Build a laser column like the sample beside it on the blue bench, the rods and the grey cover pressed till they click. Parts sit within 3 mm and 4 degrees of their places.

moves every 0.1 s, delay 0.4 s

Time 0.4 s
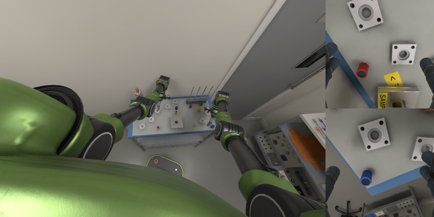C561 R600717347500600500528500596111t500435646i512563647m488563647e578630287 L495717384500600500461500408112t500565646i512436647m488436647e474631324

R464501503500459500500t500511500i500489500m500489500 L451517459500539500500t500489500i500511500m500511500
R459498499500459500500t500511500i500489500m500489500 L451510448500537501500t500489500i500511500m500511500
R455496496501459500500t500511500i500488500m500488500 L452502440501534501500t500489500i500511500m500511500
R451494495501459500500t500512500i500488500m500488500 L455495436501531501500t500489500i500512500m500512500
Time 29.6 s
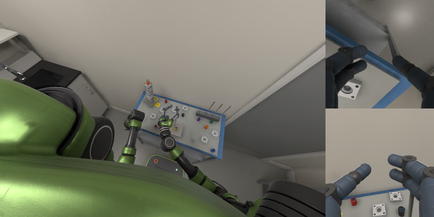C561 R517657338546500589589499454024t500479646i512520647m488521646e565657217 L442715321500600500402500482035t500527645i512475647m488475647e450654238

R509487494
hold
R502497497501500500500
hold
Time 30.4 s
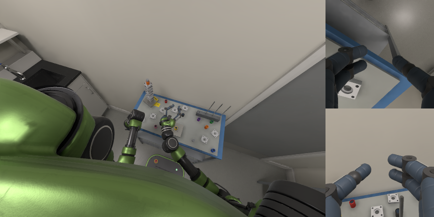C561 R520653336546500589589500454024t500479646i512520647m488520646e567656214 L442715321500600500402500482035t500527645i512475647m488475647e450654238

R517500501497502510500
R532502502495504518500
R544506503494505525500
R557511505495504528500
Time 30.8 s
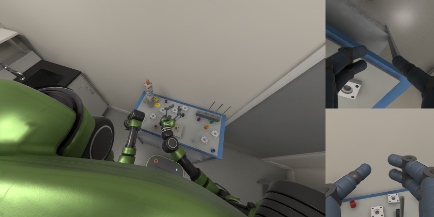C561 R520653336546500589589500454024t500479646i512520647m488520646e567656214 L442715321500600500402500482035t500527645i512475647m488475647e450654238

R565518507496502527500
R567529509500500517500
R562539510503498506500
R549540509504498496500
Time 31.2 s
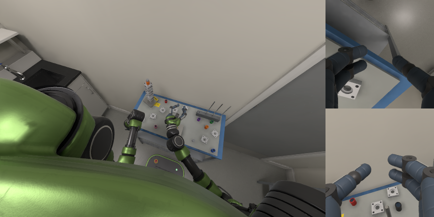C561 R528654337548512587586512450024t500479646i512520647m488520646e568656211 L442715321500600500402500482035t500527645i512475647m488475647e450654238

R536535507504499492500
R526529505503499490500
R521527504503499490500
R522531504503499489500
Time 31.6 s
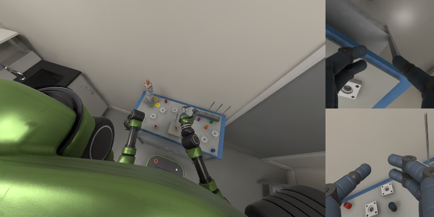C561 R551664341545524586581530450024t500479646i512520647m488520646e564654202 L442715321500600500402500482035t500527645i512475647m488475647e450654238

R529543504503499485500
R536554505503499482500
R541559504502500482500
R543555503501500485500
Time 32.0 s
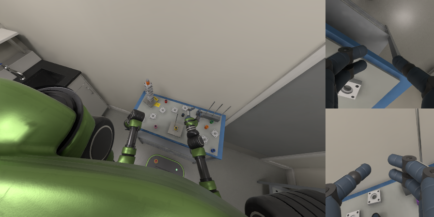C561 R559673343545517588585524452024t500479646i512520647m488520646e560654201 L442715321500600500402500482035t500527645i512475647m488475647e450654238

R541546501500502489500
R538536501500502493500
R533526500500503496500
R526518500499503498500
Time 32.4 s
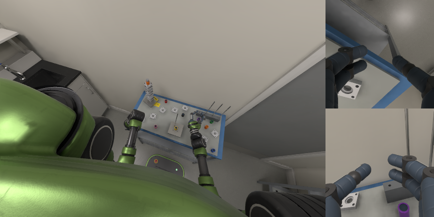C561 R571691345546504589588508454024t500479646i512520647m488520646e556656207 L442715321500600500402500482035t500527645i512475647m488475647e450654238

R516510499
hold
hold
hold
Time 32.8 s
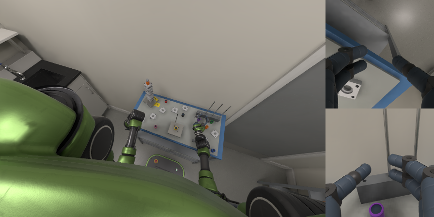C561 R584702345548500588588501452024t500479646i512520647m488520646e554657216 L442715321500600500402500482035t500527645i512475647m488475647e450654238

R505500507
R509500514501500500500
R512499519
R512500519
R510499517
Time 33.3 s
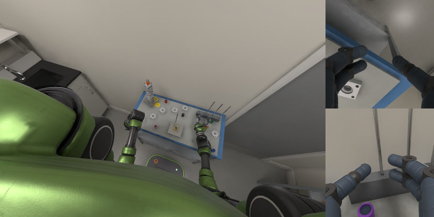C561 R587704345550500587587500450024t500479646i512520647m488520646e554657218 L442715321500600500402500482035t500527645i512475647m488475647e450654238

R509500514
R506499509
hold
hold
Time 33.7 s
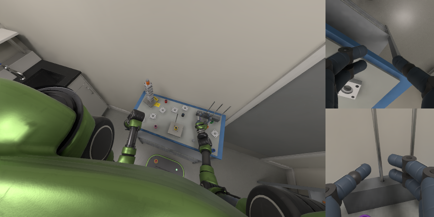C561 R590704350550500587587500450024t500479646i512520647m488520646e556657224 L442715321500600500402500482035t500527645i512475647m488475647e450654238

hold
hold
R499499498
hold
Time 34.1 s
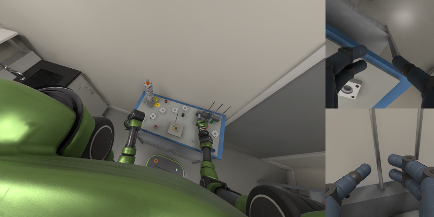C561 R592704354550500587587500450024t500479646i512520647m488520646e557657228 L442715321500600500402500482035t500527645i512475647m488475647e450654238

hold
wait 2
Rt500505500i500495500m500496500
hold
Rt500505500i500495500m500496500
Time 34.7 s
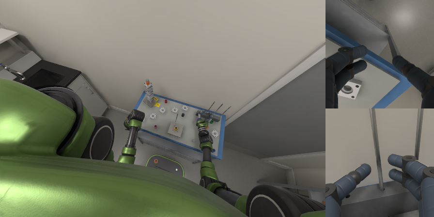C561 R592704354550500587587500450024t500479646i512520647m488520646e557657228 L442715321500600500402500482035t500527645i512475647m488475647e450654238

Rt500505500i500495500m500496500
Rt500505500i500495500m500496500
Rt500505500i500495500m500496500
Rt500505500i500495500m500496500
Rt500505500i500495500m500496501
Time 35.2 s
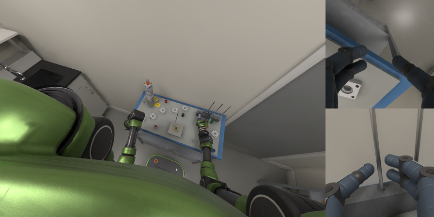C561 R592704354550500587587500450014t500484646i512515647m488516646e557657228 L442715321500600500402500482035t500527645i512475647m488475647e450654238

Rt500501500i500499500m500496501
Rt500499499m500495500
Rt500504498i500496498m500498498
Rt500509497i500493498m500497498
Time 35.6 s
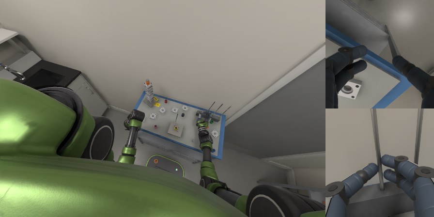C561 R592704354550500587587500450004t500490646i512510647m488511646e557657228 L442715321500600500402500482035t500527645i512475647m488475647e450654238

R499499499t500512496i500492497m500495497
Rt500510496i500491497
Ri500491496m500493497
hold
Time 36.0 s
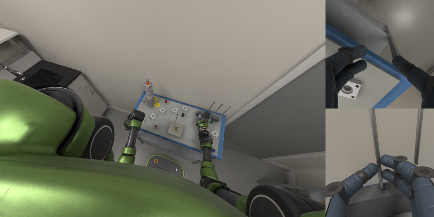C561 R592704354550500587587500450003t500490646i512509647m488510647e557657228 L442715321500600500402500482035t500527645i512475647m488475647e450654238

hold
R500488499
R500477499
R500466499
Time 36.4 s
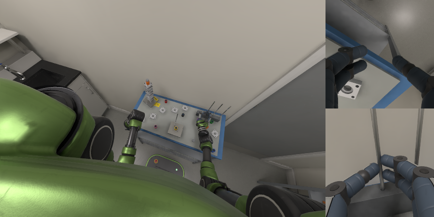C561 R592704354550500587587500450001t500491645i512509647m488510647e557657228 L442715321500600500402500482035t500527645i512475647m488475647e450654238

R499462498
R495466495
R489473492
R478482486500497500500
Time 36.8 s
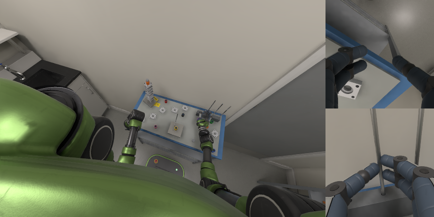C561 R592700354549500587587500451001t500491645i512509647m488510646e557657226 L442715321500600500402500482035t500527645i512475647m488475647e450654238

R468489481500493500500
R456495475500487500500
R448500472501482500500
R442505470501479500500
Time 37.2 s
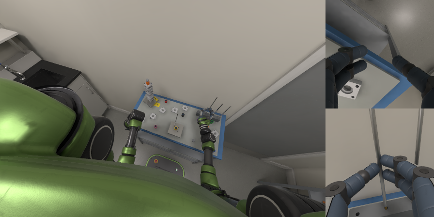C561 R590690353550500587587500450001t500491645i512509647m488510647e555657220 L442715321500600500402500482035t500527645i512475647m488475647e450654238

R441507469501477500500
R441508468500478500500
R441508468500478500500
R441509468500481499500
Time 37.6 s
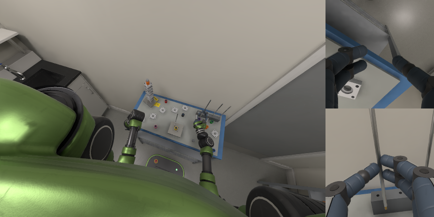C561 R576689346537500593593500463001t500491645i512509647m488510647e553656211 L442715321500600500402500482035t500527645i512475647m488475647e450654238

R443509470500483500500
R448510474500487500500
R454510478500490500500
R462511483500493500500
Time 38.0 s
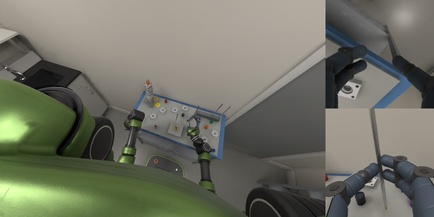C561 R558691337516500599599500484001t500491645i512509647m488510647e552654202 L442715321500600500402500482035t500527645i512475647m488475647e450654238

R470509487500495500500
R482506492
R491503496500498500500
hold
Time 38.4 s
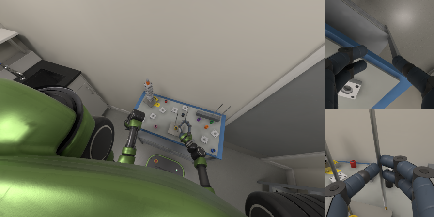C561 R539695327499500600600500501001t500491645i512509647m488510647e556653197 L442715321500600500402500482035t500527645i512475647m488475647e450654238

hold
hold
hold
hold
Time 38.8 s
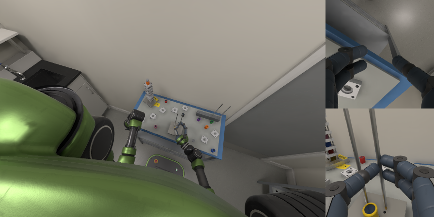C561 R533697325496500600600500504001t500491645i512509647m488510647e559653196 L442715321500600500402500482035t500527645i512475647m488475647e450654238

R500499500
R499499501
hold
hold
R500500499
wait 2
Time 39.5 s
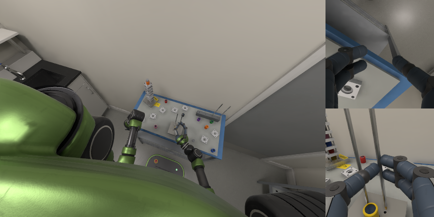C561 R533697325495500600600500505001t500491645i512509647m488510647e559653196 L442715321500600500402500482035t500527645i512475647m488475647e450654238

R499501498
R498501498
R498502498
R499503498
R500505499
R500507499t500508497i500491496
R500508500
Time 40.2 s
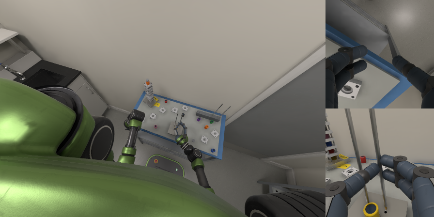C561 R532697325495500600600500505001t500491645i512509647m488510647e559653196 L442715321500600500402500482035t500527645i512475647m488475647e450654238

R500507499
R500506499
R500504499
hold
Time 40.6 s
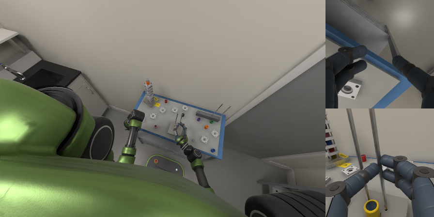C561 R532698325495500600600500505001t500491645i512509647m488510647e559653197 L442715321500600500402500482035t500527645i512475647m488475647e450654238

hold
hold
hold
Rt500504498i500496498m500496498
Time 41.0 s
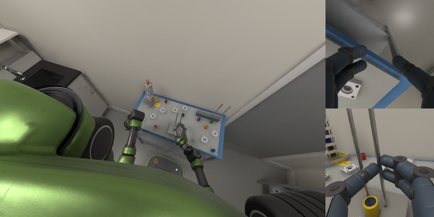C561 R532701324495500600600500505001t500491646i512509647m488510647e559653198 L442715321500600500402500482035t500527645i512475647m488475647e450654238

Rt500499500i500499500m500499500
Rt500498500i500501500m500502500
Rt500498500i500503500m500503500
Rt500497500i500504500m500504500
Rt500492500i500508500m500508500
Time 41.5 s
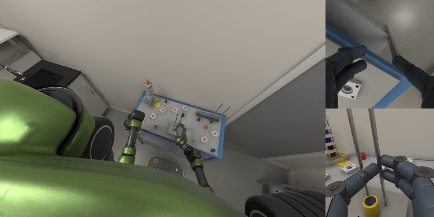C561 R532701324495500600600500505002t500491646i512509647m488510646e559653198 L442715321500600500402500482035t500527645i512475647m488475647e450654238

Rt500491500i500509500
hold
hold
hold
